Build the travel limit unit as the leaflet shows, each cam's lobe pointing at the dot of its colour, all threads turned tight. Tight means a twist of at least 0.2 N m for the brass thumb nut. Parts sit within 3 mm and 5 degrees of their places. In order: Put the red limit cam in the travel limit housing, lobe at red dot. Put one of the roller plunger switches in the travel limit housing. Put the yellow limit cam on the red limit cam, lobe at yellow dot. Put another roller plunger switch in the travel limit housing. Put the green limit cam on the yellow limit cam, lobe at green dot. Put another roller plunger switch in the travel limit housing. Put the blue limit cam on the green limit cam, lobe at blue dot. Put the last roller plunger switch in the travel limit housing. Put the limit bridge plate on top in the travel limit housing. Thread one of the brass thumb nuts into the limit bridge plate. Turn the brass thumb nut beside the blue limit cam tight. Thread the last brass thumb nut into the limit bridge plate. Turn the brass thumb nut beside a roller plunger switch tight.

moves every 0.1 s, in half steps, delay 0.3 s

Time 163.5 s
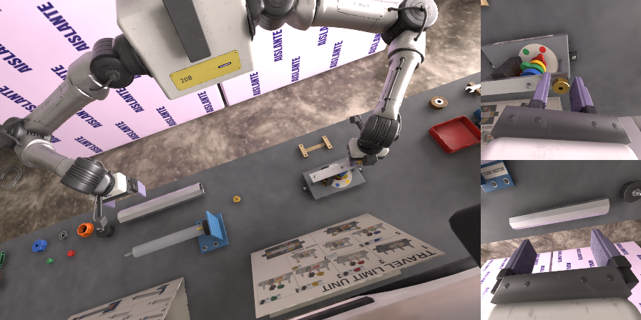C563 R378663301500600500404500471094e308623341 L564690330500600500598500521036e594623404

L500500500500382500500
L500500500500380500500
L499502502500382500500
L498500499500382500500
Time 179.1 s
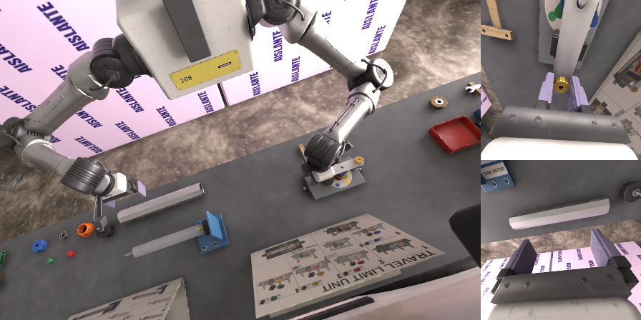C563 R378663301500600500404500471094e308623341 L527689319500600501528501404025e575654384

L501504498500624500500e520466491
L501504498500624500500
L501504498500622500500
L501504498500622500500
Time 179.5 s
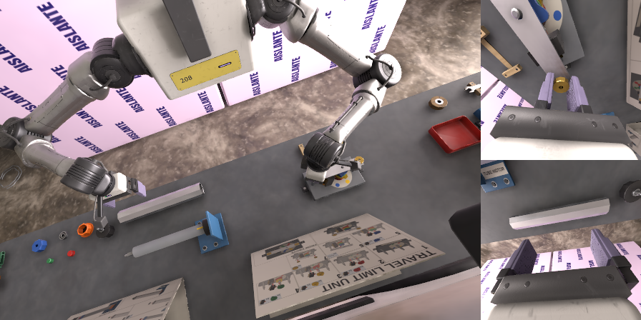C563 R379663301500600500404500471094e308623341 L528689319501600500436501423025e579647382

L501504498500624500500
L501504498500624500500
L501504498500624500500
L501504498500624500500e509472489
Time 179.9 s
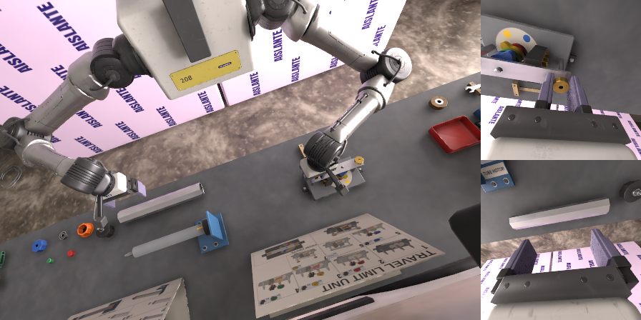C563 R379663301500600500404500471094e308623341 L528689319500600500400500501025e582642380

L501504498500622500500
L501504498500622500500
L501504498500624500500
L501504498500624500500
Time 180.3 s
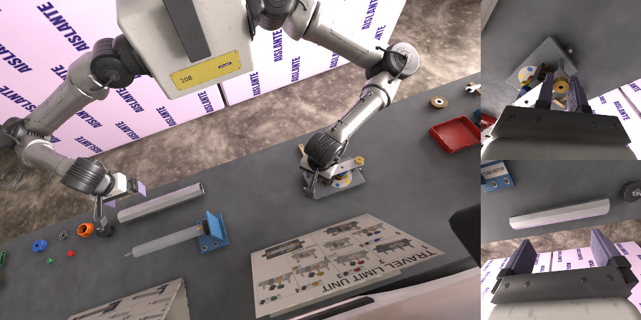C563 R379663301500600500404500471094e308623341 L528689319500600499438500579025e584636379

L500504497500622500500
L500504497500624500500
L500502497500624500500e504476488
L500502497500622500500
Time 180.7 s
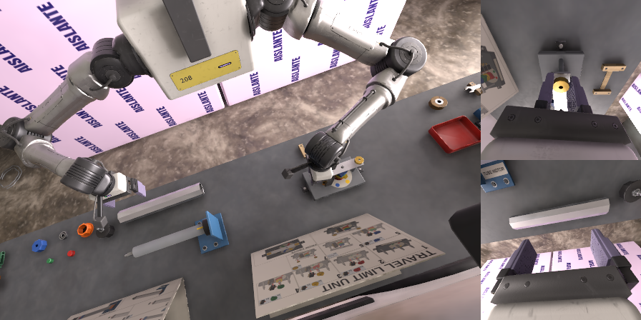C563 R378663301500600500404500471094e308623341 L528689319499600500511500599025e585632377

L500502497500622500500
L500502497498624499500
L500502500498624499500
L500502500500616500510
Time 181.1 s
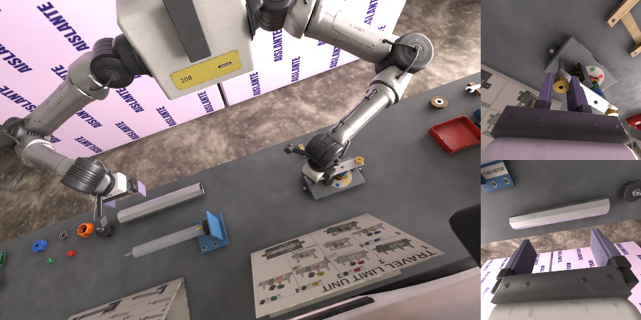C563 R379663301500600500404500471094e308623341 L528689319499600500590500544025e585628375

L500502500500580500500
L501502498500536500500
L501502498500512500500
hold
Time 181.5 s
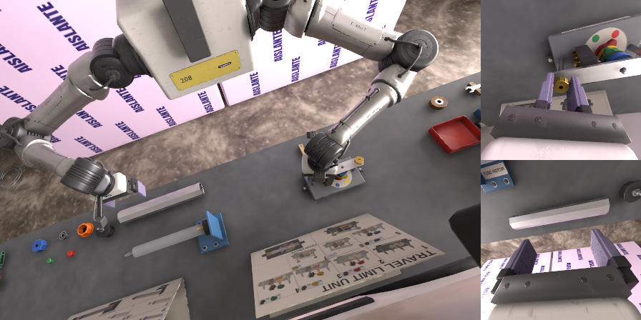C563 R378663301500600500404500471094e308623341 L528689319500600501595500469025e586625373

hold
hold
hold
hold
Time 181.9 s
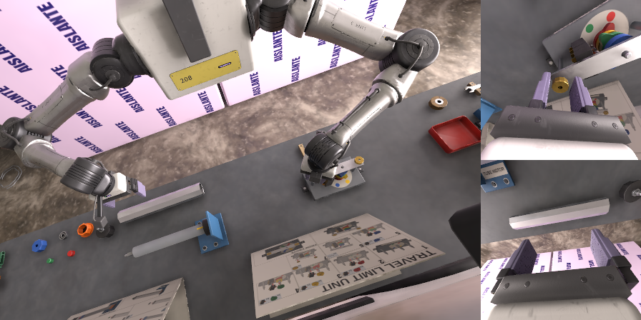C563 R378663301500600500404500471094e308623341 L528689319500600501593500464035e586625373

L500500500500452500500
L500500500500404500500e499508504
L500502500500382500500
L500500500500382500500
L502500501500382500500
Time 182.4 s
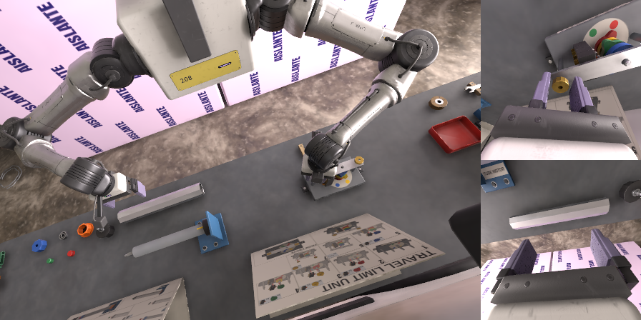C563 R378662301500600500404500471094e308623341 L528689319499600500600501508035e585626374

L502500501500382500500
L500500500500380500500
L500500500500382500500
L499500502500382500500
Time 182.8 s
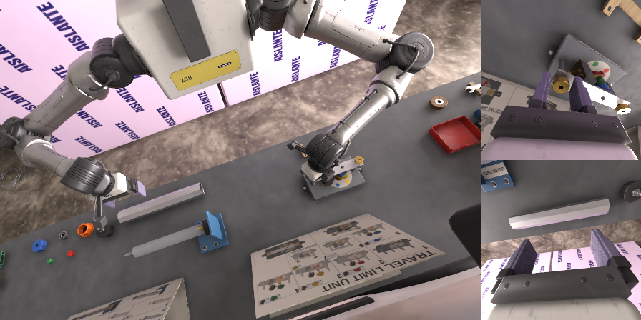C563 R378663301500600500404500471094e308623341 L528689319499600500559500581035e585630376

L499500502501382498500e496516505
L498500499500382500500
L500500500500382500500
L500502500500382500500
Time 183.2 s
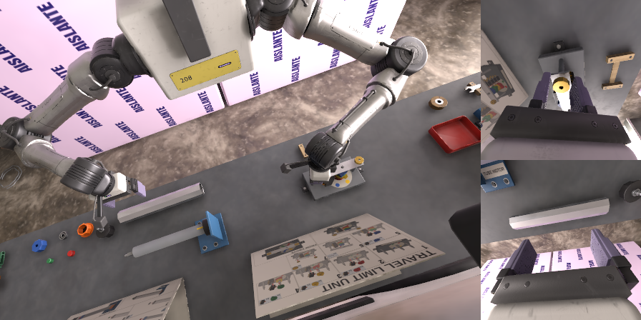C563 R378663301500600500404500471094e308623341 L528689319500600500477500597035e584634378

L499502502500382500500
L498500499500382500500e493518505
L500500500500382500500
L501500498500380500500
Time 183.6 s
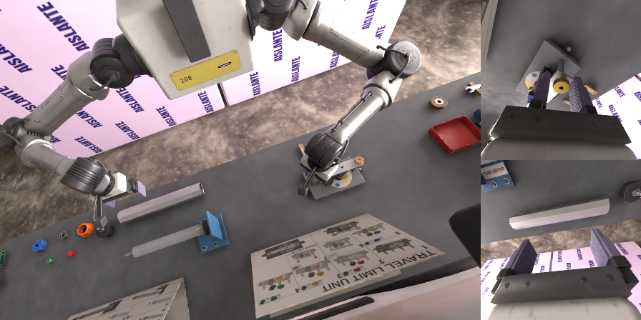C563 R378663301500600500404500471094e308623341 L528689319500600500416500555035e583639380

L500500500500380500500
L500500500500382500500
L500500500500382500500
L500500500500382500500e488524508
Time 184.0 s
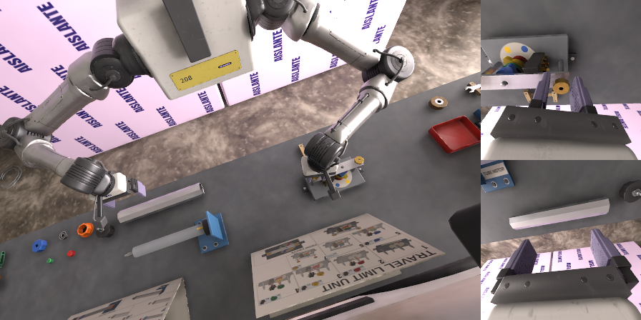C563 R378663301500600500404500471094e308623341 L528689319500600500404500471035e581643381

L499500502500382500500
L500500500500382500500
L500502500500390500465
L500502500500424500500
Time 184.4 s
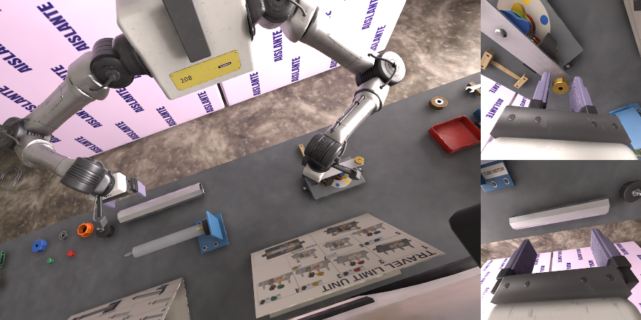C563 R378662301500600500404500471094e308623341 L528689319500600500460500408035e578649383

L500500500500464500500
hold
L500500500
hold
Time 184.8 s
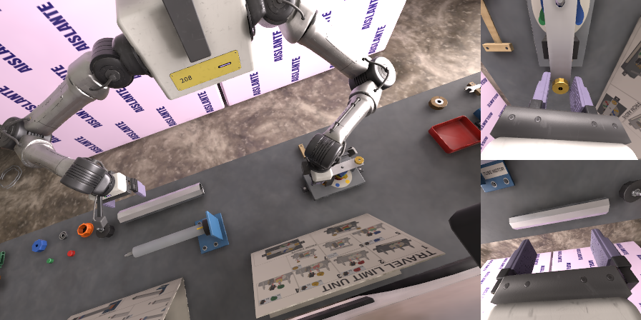C563 R378663301500600500404500471094e308623341 L528689319500600501516501401026e575653384

hold
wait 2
L498500499500548500500e511482493
L498500499500596500500
L498500499500616500500
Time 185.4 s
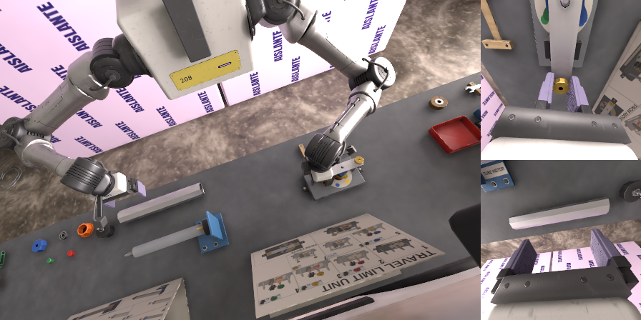C563 R378663301500600500404500471094e308623341 L528689319500600501516501401025e575653384

L500500500500618500500
L500500500500620500500
L500500500500620500500
L500500500500618500500
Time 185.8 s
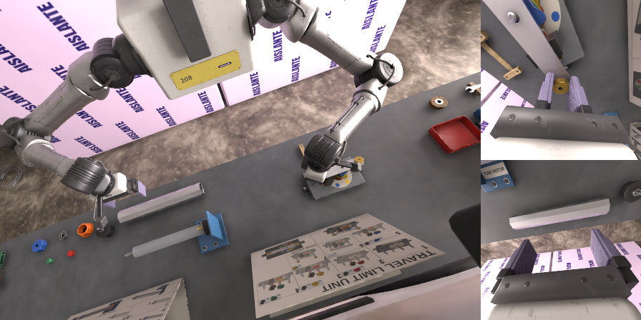C563 R379663301500600500404500471094e308623341 L528689319500600500443500418025e579647382

L500500500500620500500e513470490
L500500500500620500500
L500500500500618500500
L500500500500618500500
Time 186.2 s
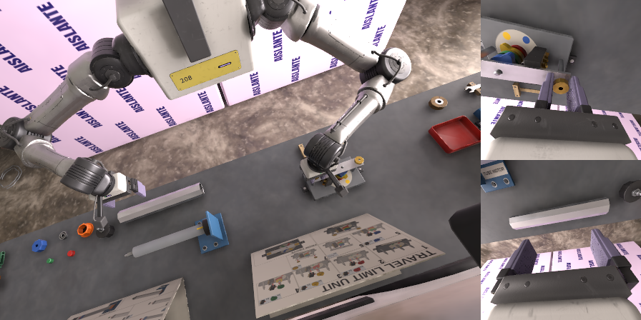C563 R378663301500600500404500471094e308623341 L528689319501600500400500491025e581642380

L500500500500618500500
L500500500500620500500
L501500498500620500500
L501500498500618500500e508474491
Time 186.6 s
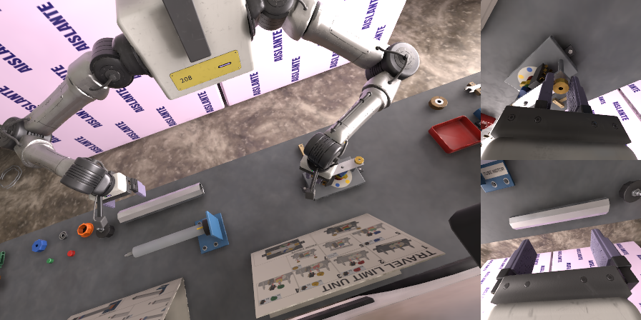C563 R378663301500600500404500471094e308623341 L528689319500600499437500578025e583637379

L501500498500618500500
L501500498500620500500
L501500498500620500500
L501500498500618500500
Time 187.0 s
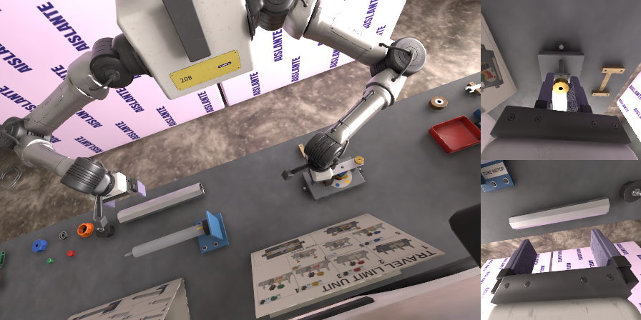C563 R378663301500600500404500471094e308623341 L527689319500600500519500598025e584632377

L501500498500618500500
L501500498500618500500
L501500498500618500500
L501502498500620500500e503476487
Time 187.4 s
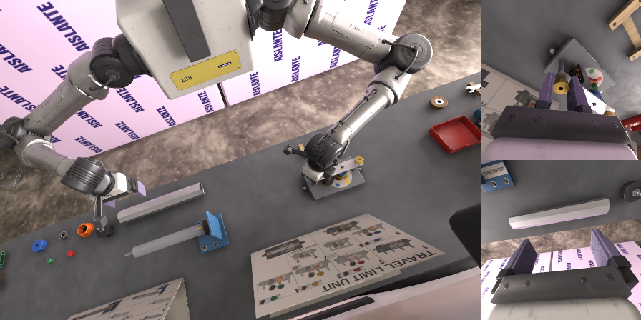C563 R378663301500600500404500471094e308623341 L528689319499600500581501558025e585629375

L501502498500612500510
L501502498500576500500
L501500498500536500500
hold
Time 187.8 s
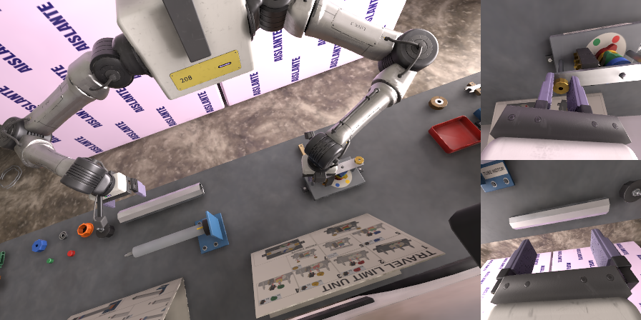C563 R379663301500600500404500471094e308623341 L528689319500600500595501470026e586624373

L500500500
hold
hold
hold
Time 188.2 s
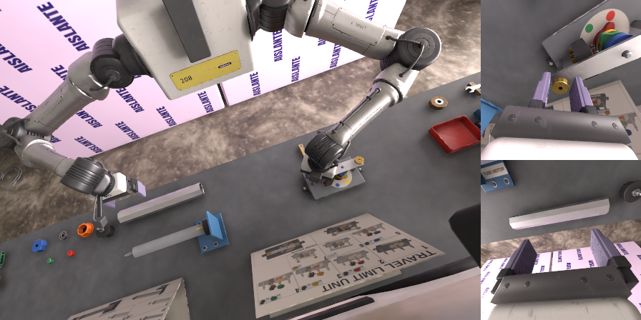C563 R378662301500600500404500471094e308623341 L528690319500600501593501462035e586624373

hold
L500500500500452500500
L500500500500404500500
L500500500500384500500
L500500500500382500500
L500500500500382500500
L500500500500382500500
